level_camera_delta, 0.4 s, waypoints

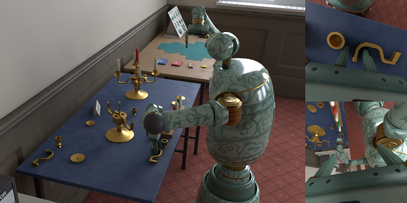R 271 545 1799, -3 76 -65, 100 -1 -5, 110. L 56 972 1405, 11 99 -3, -26 0 -97, 36. Base. Camera 985, 2 45 89, 100 -3 0

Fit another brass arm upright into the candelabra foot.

R500500500 L500500499500500500464 B500500500
